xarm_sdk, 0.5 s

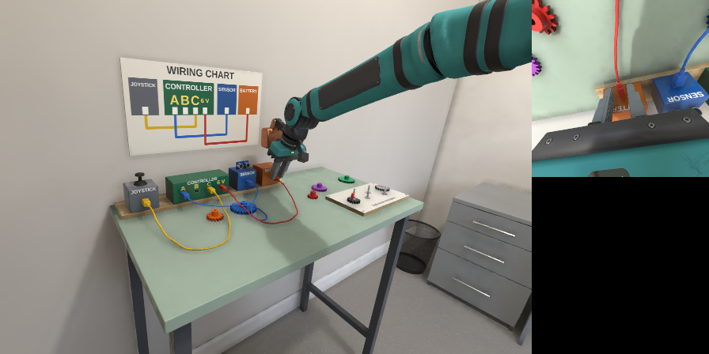R 840 36 57, 37 7 -93, -18 98 0, 24. Camera 130 471 328, 83 -46 -32, -46 -88 7
arm.set_servo_cartesian([840.5, 35.8, 56.9, -180.0, 22.3, -169.9])
arm.set_gripper_position(185)

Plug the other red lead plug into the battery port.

arm.set_servo_cartesian([775.0, 23.9, 148.0, -180.0, 22.3, -169.9])
arm.set_gripper_position(545)
